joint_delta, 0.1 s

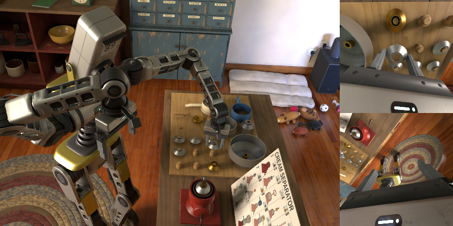R joints 158 36 -122 90 -39 105 -134, 354 -192 1330, 0 0 -100, 0 -100 0, 110. L joints 83 70 -107 98 -96 67 -40, 409 382 876, 0 0 -100, -94 -35 0, 56. Torso joints 467. Base. Camera 840 -676 2036, -41 63 -66, 82 57 4

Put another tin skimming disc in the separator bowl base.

R500499500496500502499500 L576479495535528565544498 T499 B500500500
